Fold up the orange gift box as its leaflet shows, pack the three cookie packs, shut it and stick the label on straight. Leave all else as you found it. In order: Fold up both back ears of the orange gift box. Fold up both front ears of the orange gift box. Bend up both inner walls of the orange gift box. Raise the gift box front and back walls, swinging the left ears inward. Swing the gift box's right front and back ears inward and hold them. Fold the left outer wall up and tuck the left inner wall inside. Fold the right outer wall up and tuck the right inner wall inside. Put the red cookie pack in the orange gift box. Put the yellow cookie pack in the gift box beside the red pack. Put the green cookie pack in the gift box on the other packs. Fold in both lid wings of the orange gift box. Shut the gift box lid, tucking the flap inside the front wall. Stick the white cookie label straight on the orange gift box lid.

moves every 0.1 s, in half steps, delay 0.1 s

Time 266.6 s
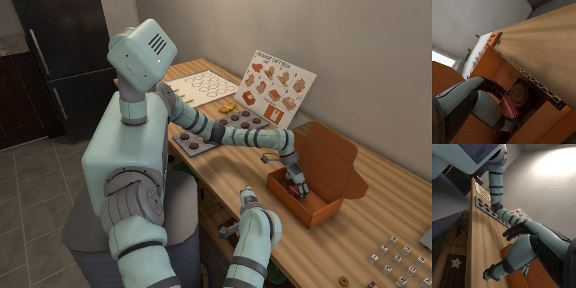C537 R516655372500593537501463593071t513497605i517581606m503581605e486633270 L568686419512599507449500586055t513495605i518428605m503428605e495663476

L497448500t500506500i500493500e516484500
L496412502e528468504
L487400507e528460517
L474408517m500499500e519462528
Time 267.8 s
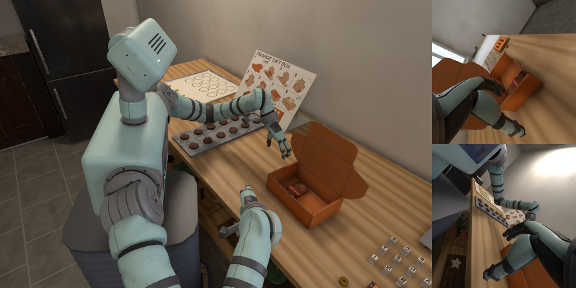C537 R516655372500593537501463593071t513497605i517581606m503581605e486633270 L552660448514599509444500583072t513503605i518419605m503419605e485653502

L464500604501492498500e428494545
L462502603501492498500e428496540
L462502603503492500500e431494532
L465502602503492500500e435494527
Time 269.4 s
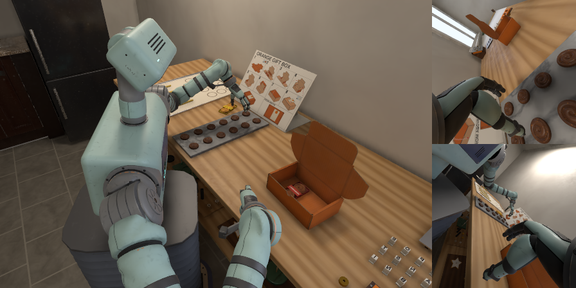C537 R516655373500593537501463593071t513497605i517581606m503581605e486633270 L523664537515598515427500568072t513503605i518419605m503419605e442649520

L462510600503492500500e511484509
L462510600503490500500
L463508601504490501500
L467508594504492501500
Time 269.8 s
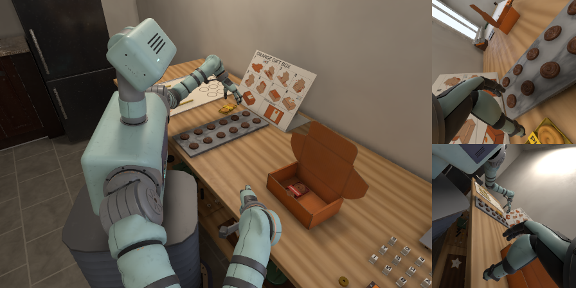C537 R516655373500593537501463593071t513497605i517581606m503581605e486633270 L516667560515597517423501563072t513503605i518419605m503419605e444645521

L478504557
L489500520503498500500
L496498502
hold
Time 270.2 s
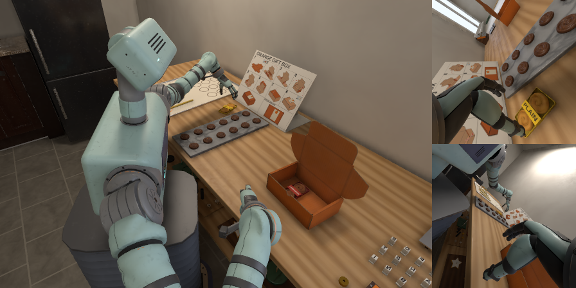C537 R516655373500593537501463593071t513497605i517581606m503581605e486633270 L511668573515597519421500561072t513503605i518419605m503418605e448640524

hold
hold
hold
L498498496
hold
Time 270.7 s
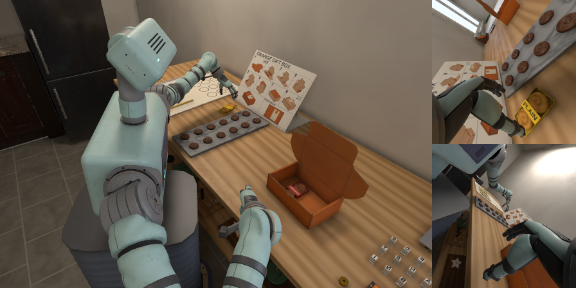C537 R516655373500593537501463593071t513497605i517581606m503581605e486633270 L511668573515597519421500561072t513503605i518419605m503418605e448640524

hold
hold
L500532503500498500500
L502566507
L502566507500498500500
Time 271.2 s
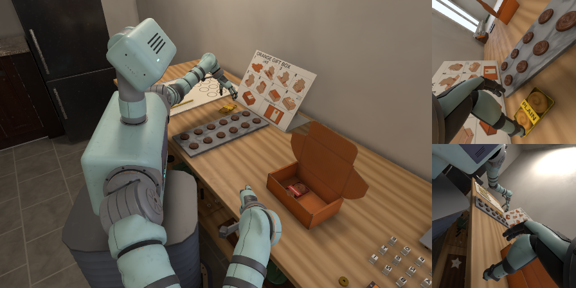C537 R516655372500593537501463593071t513497605i517581606m503581605e486633270 L511672573514597519420500560072t513503605i518419605m503418605e448642523

L500552503
L498540499
L497532498
L498516499
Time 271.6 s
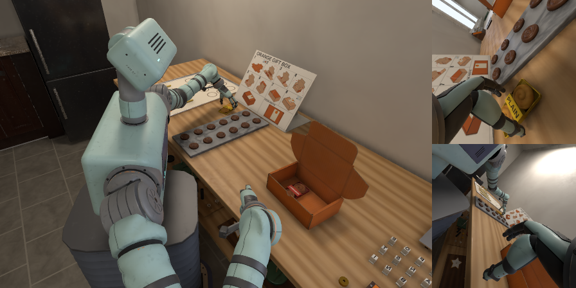C537 R516655373500593537501463593071t513497605i517581606m503581605e486633270 L512685574514597519420500559072t513503605i518419605m503418605e451646521

L498502499
hold
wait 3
L498494499
hold
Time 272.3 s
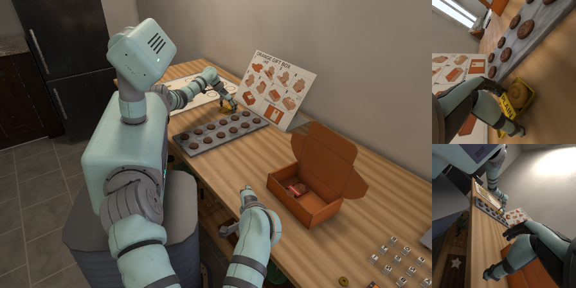C537 R516655373500593537501463593071t513497605i517581606m503581605e486633270 L512687574514597519420500559072t513503605i518419605m503418605e452646521

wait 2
Lt500495500i500506500m500506500
Lt500490500i500512500m500512500
Lt500489499i500512500m500512500
Lt500490499i500505500m500507500
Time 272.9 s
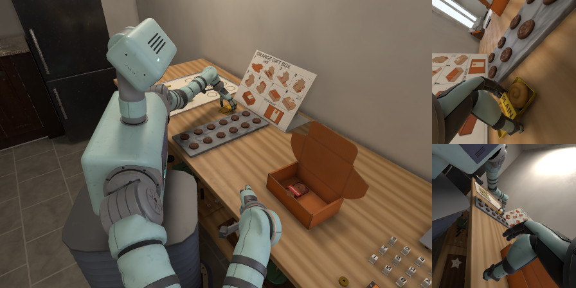C537 R516655373500593537501463593071t513497605i517581606m503581605e486633270 L512687575514597519420500559057t513497605i518427605m503426605e452646521

Lt500497500i500505500m500505500
Li500502500m500501500
Lt500494500i499505500m500502500
Lt500488500i499506500m500502500
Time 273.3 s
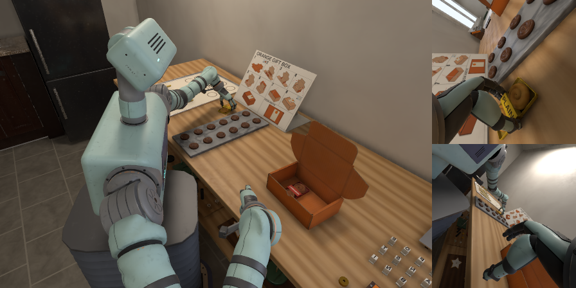C537 R516655373500593537501463593071t513497605i517581606m503581605e486633270 L512687575514597519420500559051t513494605i518431605m503430605e452646521

hold
Lt500488499i500508499m500504499
Lm500505499
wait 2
L498450496
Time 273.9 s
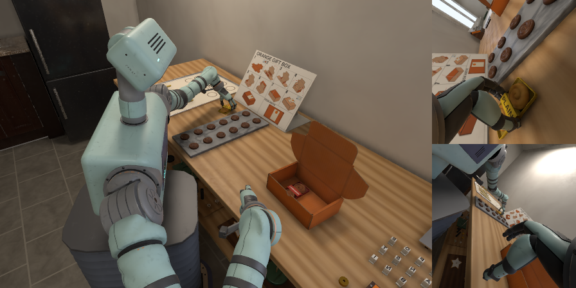C537 R516655373500593537501463593071t513497605i517581606m503581605e486633270 L512687575514597519420500559049t513492605i518432605m503431605e452646521

L499406494
L501402480
L501416463
L504436437500504500500
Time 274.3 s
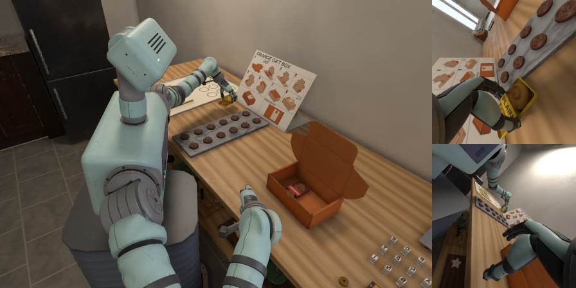C537 R516655373500593537501463593071t513497605i517581606m503581605e486633270 L512673573514597520419500559049t513492604i518432605m503431605e448642523

L509454415498506499500e463520491
L510466401498508499500e466524488
L511470396498508499500e467518490
L511470396498508499500e472510493
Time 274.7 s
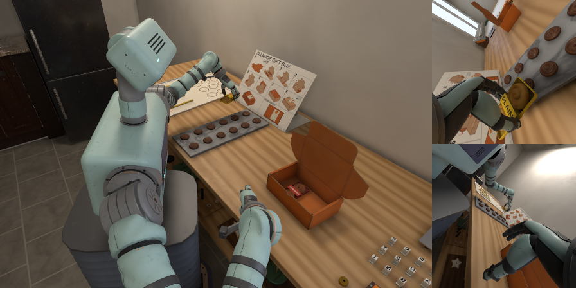C537 R516655373500593537501463593071t513497605i517581606m503581605e486633270 L514662556515597520422499562049t513492604i518432605m503431605e440645522

L511470396497506500500e478504495
L509470395497506500500e484500498
L512470395498508499500
L514474396498508499500
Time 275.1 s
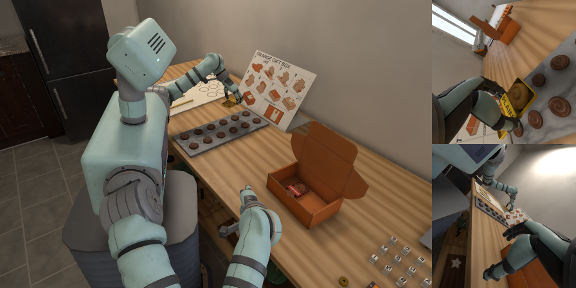C537 R516655373500593537501463593071t513497605i517581606m503581605e486633270 L516656534515597520424499565049t513492604i518432605m503431605e434646521

L516474396496508499500
L521478397496508499500e521494506
L525484397498506499500e533496506
L531488400498506499500e543492506
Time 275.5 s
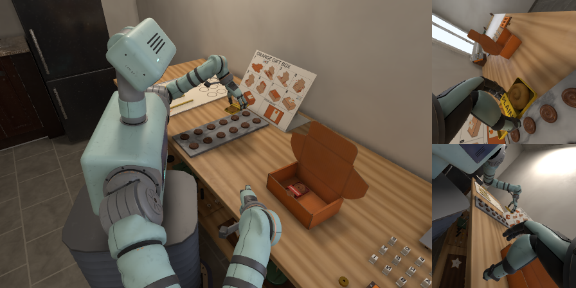C537 R516655372500593537501463593071t513497605i517581606m503581605e486633270 L520651511517597518428499570049t513492604i518432605m503431605e436644522

L534490399498508499500e553488507
L534492399498508499500e562488503
L537492399498508499500e571490500
L537492399497508498500e578490495
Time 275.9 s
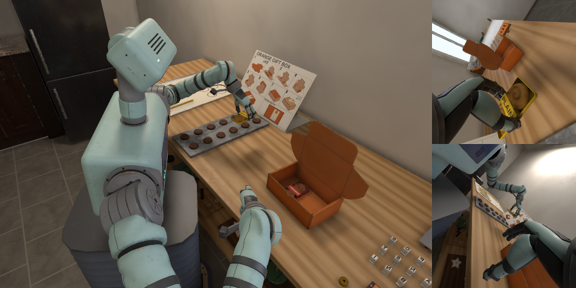C537 R516655372500593537501463593071t513497605i517581606m503581605e486633270 L527650489517597518432499573049t513492604i518432605m503431605e446641523

L537494399498508499500e586494489
L538492400498508499500e593496479
L539492399498506499500e598500470
L541496400498506499500e596508459
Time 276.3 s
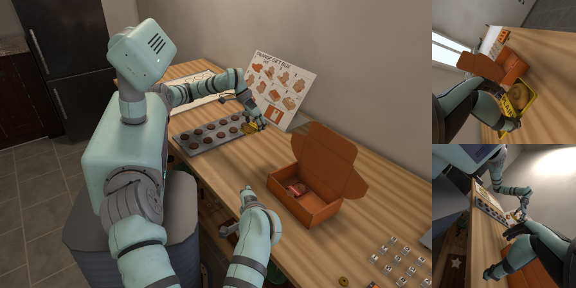C537 R516655372500593537501463593071t513497605i517581606m503581605e486633270 L535649467518597517436499577049t513492604i518432605m503431605e465639521

L544500402497508498500e594514449
L547504405497508498500e588518440
L552510409498508499500e583522431
L558514411500508497500e575522424
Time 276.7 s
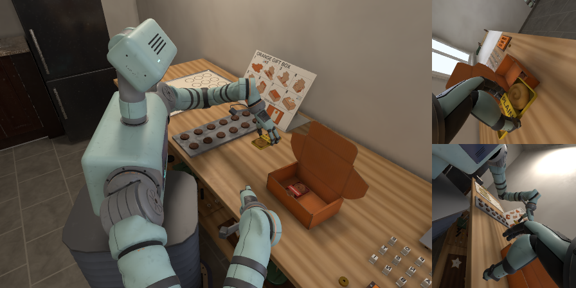C537 R516655372500593537501463593071t513497605i517581606m503581605e486633270 L544650446519597515439499579049t513492604i518432605m503431605e485641510

L560518412500506497500e565522421
L558520414498506499500e557518418
L558520414498508499500e551516416
L560520415500508497500
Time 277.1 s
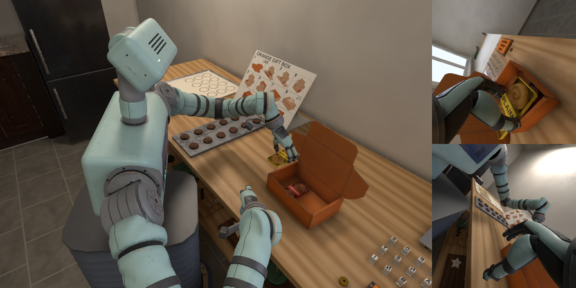C537 R516655372500593537501463593071t513497605i517581606m503581605e486633270 L557654427519597514443499582049t513492604i518432605m503431605e500644494

L560522415500506497500
L560522415500506497500
L555518421500506497500
L533510452500504497500
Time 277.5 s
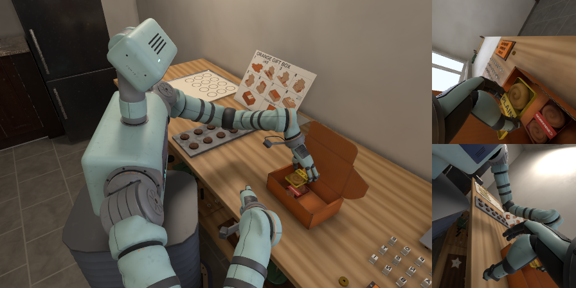C537 R516655372500593537501463593071t513497605i517581606m503581605e486633270 L570660408520597513447499585049t513492604i518432605m503431605e509645475

L510502485
hold
hold
hold
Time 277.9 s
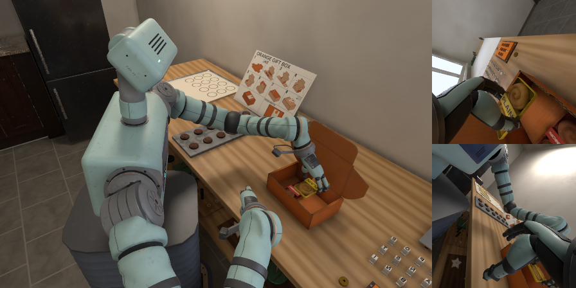C537 R516655372500593537501463593071t513497605i517581606m503581605e486633270 L575661402520597513449500586049t513492604i518432605m503431605e511644469

hold
L500498500
Lt502489500
hold
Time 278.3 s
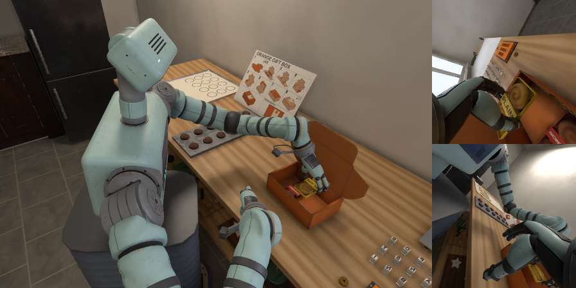C537 R516655372500593537501463593071t513497605i517581606m503581605e486633270 L575661402521597513449500586049t513492604i518432605m503431605e511644469

L498496503
hold
hold
L506542502t500488499
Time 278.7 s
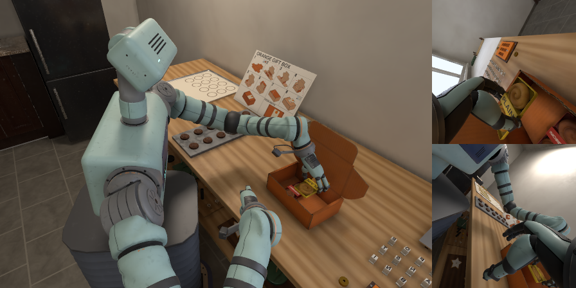C537 R516655372500593537501463593071t513497605i517581606m503581605e486633270 L575661402521597513449500586049t514493605i518432605m503431605e511644469

L513584503
L510592503
L502582504
L498562503
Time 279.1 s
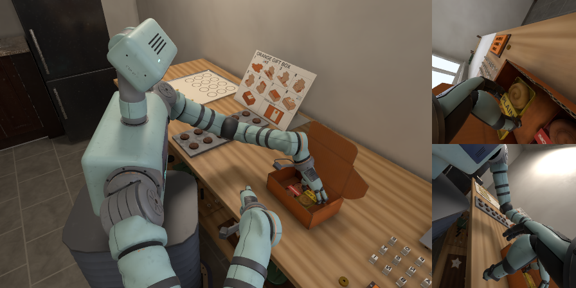C537 R516655372500593537501463593071t513497605i517581606m503581605e486633270 L577678402520597513449500586048t514492605i518432605m503431605e508650468

L496540502
L497518500
L499502502t499489499
hold
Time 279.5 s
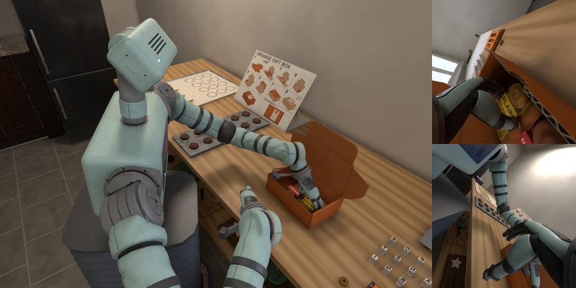C537 R516655372500593537501463593071t513497605i517581606m503581605e486633270 L577686402521597513449500586048t514492605i518432605m503431605e505654467

hold
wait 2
L496496502
hold
hold
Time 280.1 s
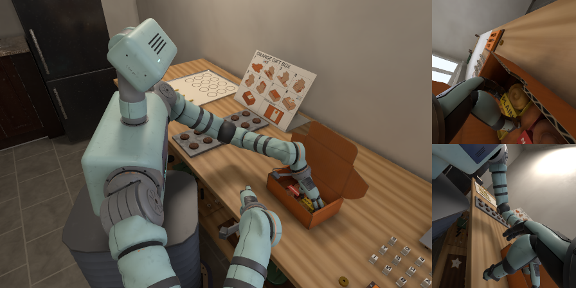C537 R516655372500593537501463593071t513497605i517581606m503581605e486633270 L577686402521597513449500586048t513493605i518432605m503431605e505655467

L498498503t500491500i500505500m500503500
Lt500497500i500502500m500501500
L498498503t500501500i500499500m500499500
Lt500501500i500499500m500499500
L497498500t500502500i500498500m500498500
L497496500t500502500i500498500m500497500
L499494502t500505500i500493500m500494500
L499486502t500506500i500492500m500493500
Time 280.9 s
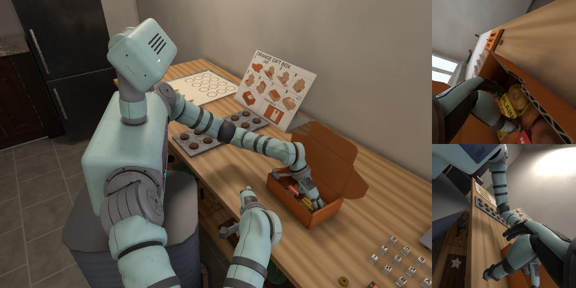C537 R516655372500593537501463593071t513497605i517581606m503581605e486633270 L577686402521597513449500586054t513495605i518429605m503429605e505655467

L498450503t500504500
L496412502t500501500
L488402506e519468508
L474408513
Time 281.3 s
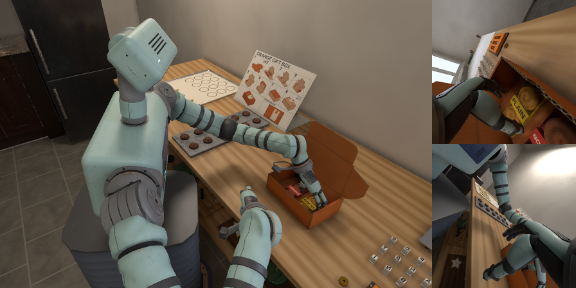C537 R516655372500593537501463593071t513497605i517581606m503581605e486633270 L577676403521597513449500586066t513500605i518422605m503422605e508651468

L452428526497502500500
L427448537494506501500
L411468539488512503500
L402482537481518505500
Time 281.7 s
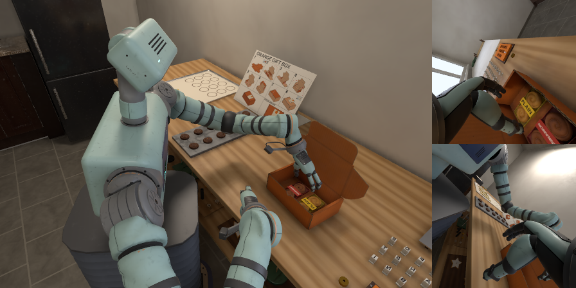C537 R516655372500593537501463593071t513497605i517581606m503581605e486633270 L567661407522597510451502587066t513500605i518421605m503422605e507648476

L399488535478520508500e442530564
L399490535478522508500e436532559
L400490533477522507500e430528557
L400490533477522507500e424524554
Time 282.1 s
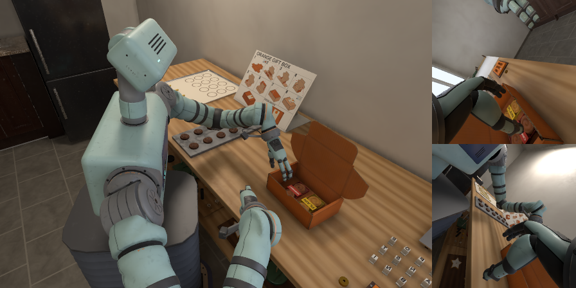C537 R516655372500593537501463593071t513497605i517581606m503581605e486633270 L546658415518598493463514592066t513500605i518421605m503422605e495654491

L400492533477522507500e419522548
L398492532477522507500e414522544
L398492532478522505500e411520539
L407492531479520507500e414516531
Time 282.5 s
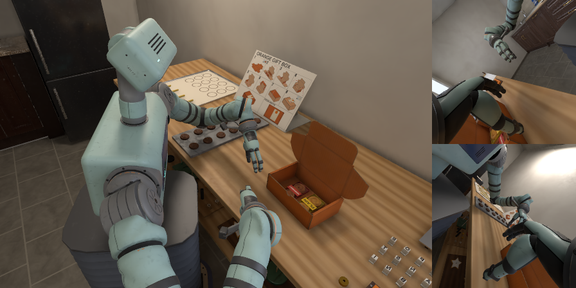C537 R516655372500593537501463593071t513497605i517581606m503581605e486633270 L524656421512596473477529593066t513500605i518421605m503422605e477659502

L442494518486512504500e445508518
Le481502505
hold
hold
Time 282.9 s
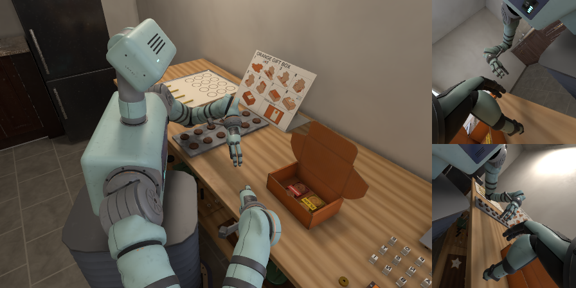C537 R516655372500593537501463593071t513497605i517581606m503581605e486633270 L512655425507593463485538591066t513500605i518421605m503422605e465661507

L497498500
hold
B499502502
B497509507
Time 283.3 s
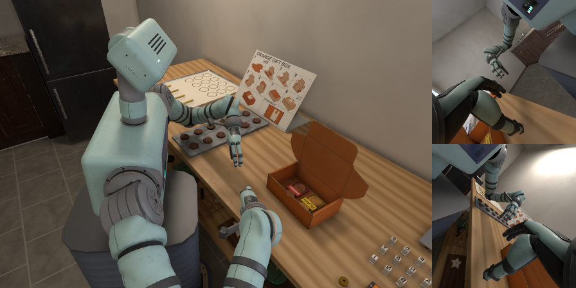C537 R516655372500593537501463593071t513497605i517581606m503581605e486633270 L512655425507593463485538591066t513500605i518421605m503422605e464661507

B493518514
B489527522
B485535530
B482543536
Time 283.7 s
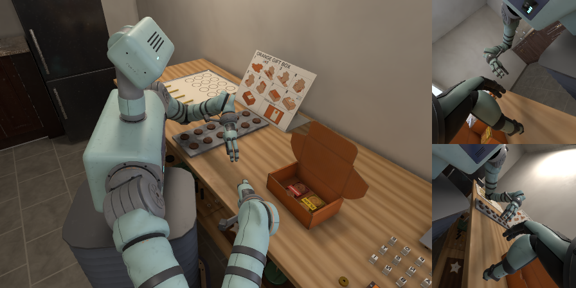C537 R514656381499593538498462593071t513497605i517581606m503581605e488633279 L508655434508593464481537591066t513500605i518421605m503422605e456661515

B479549541
B477554545
B475558549
B473560551
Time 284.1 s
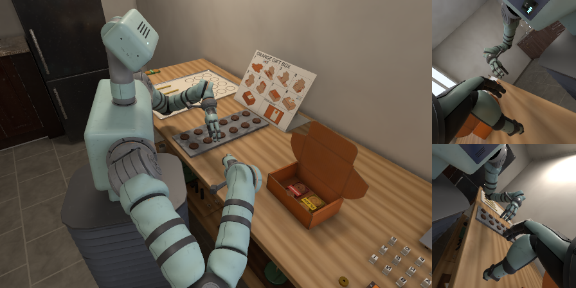C537 R503655412494593537486463592071t513497605i517581606m503581605e490633306 L490655464512593465470537588066t513500605i518421605m503422605e430661536

B472561552
B473561551
B474559550
B476556547
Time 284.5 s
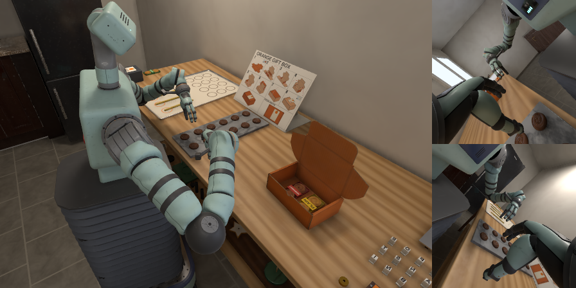C537 R484655448489593535472463588071t513497605i517581606m503581605e488633341 L464655497518593467457538582066t513500605i518421605m503422605e393661559

B478552543
B480546538
B483539533
B487531526
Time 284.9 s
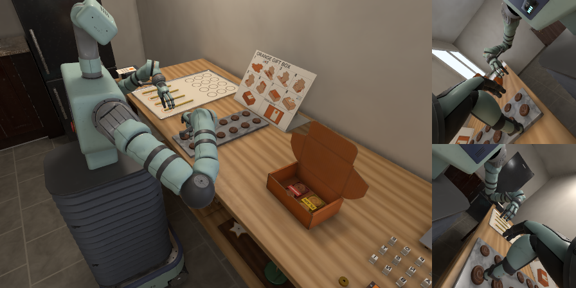C537 R464655477484593533460463584071t513497605i517581606m503581605e483633371 L437655522522593469446538575066t513500605i518421605m503422605e359661574

B491522519
B495513511
B499506504
B501507501
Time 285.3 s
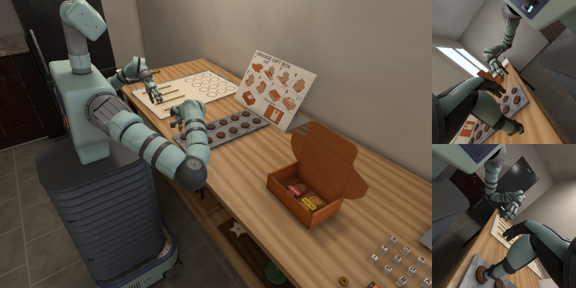C537 R454655488482593532455463581071t513497605i517581606m503581605e479633384 L424655532524593471442538572066t513500605i518421605m503422605e343661579

B503515502
B505525503
B507535504
B508544506
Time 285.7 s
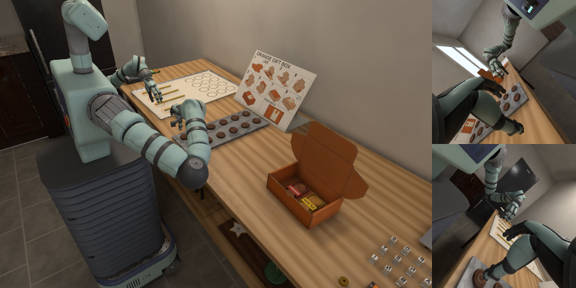C537 R453655493481593533455462581071t513497605i517581606m503581605e477633391 L422655536524593472441537572066t513500605i518421605m503422605e339661585

B509551508
B510556508
B511561508
B511564509
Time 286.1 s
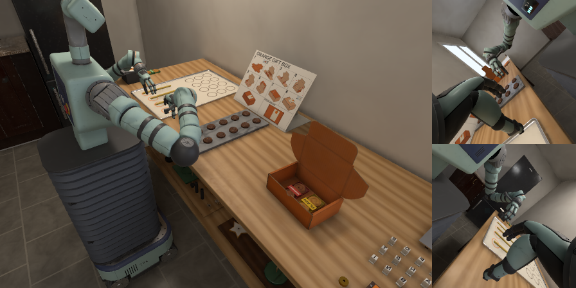C537 R442655516481593532453463580071t513497605i517581606m503581605e470633413 L411655559525593472440538570066t513500605i518421605m503422605e328661604

B512566510
B512566510
B511565509
B511562508
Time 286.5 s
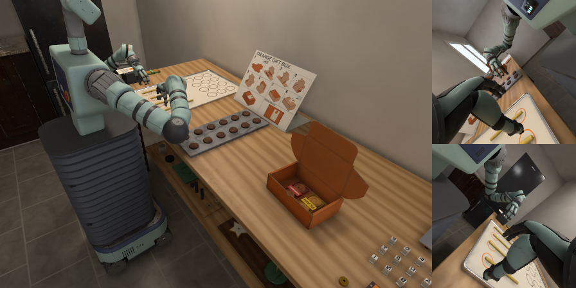C537 R429655545480593531451463579071t513497605i517581606m503581605e459633442 L396655587526593472438538569066t513500605i518421605m503422605e312661629

B511558508
B509552508
B508544507
B507536505
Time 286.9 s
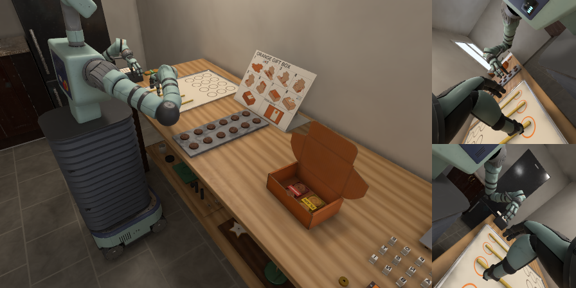C537 R416655570480593531449463577071t513497605i517581606m503581605e449633468 L382655612526593473436538567066t513500605i518421605m503422605e297661651

B505528504
B503518502
B501508501
hold
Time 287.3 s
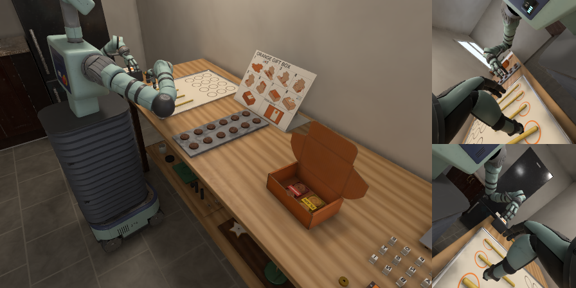C537 R409655583479593530448463577071t513497605i517581606m503581605e443633481 L375655624527593473435538566066t513500605i518421605m503422605e290661662

hold
hold
hold
hold
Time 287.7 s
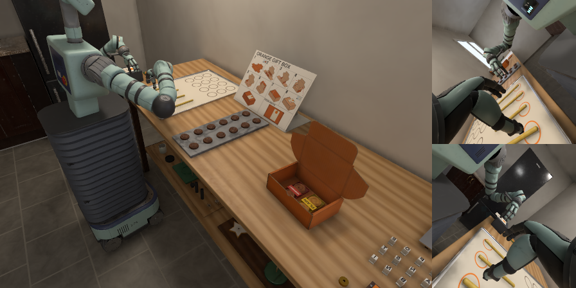C537 R409655582479593531448463577071t513497605i517581606m503581605e443633481 L375655623527593474435537566066t513500605i518421605m503422605e290661663

hold
hold
hold
L504500544506502502500t500502500i500498500m500498500
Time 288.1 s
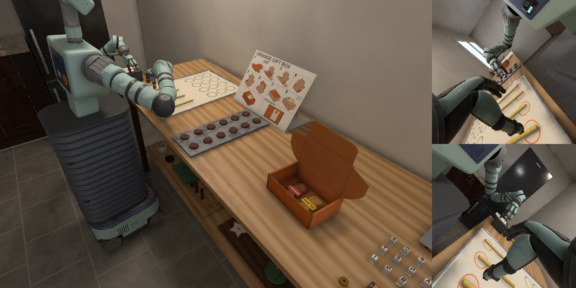C537 R409655582479593531448463577071t513497605i517581606m503581605e443633481 L375655623527593473435538566066t513500605i518421605m503422605e290661663

L506504592512504504500t500503500i500497500m500497500
L506506609513506506500
L506506609516506505500e510466526
L507508607516504505500e517470524
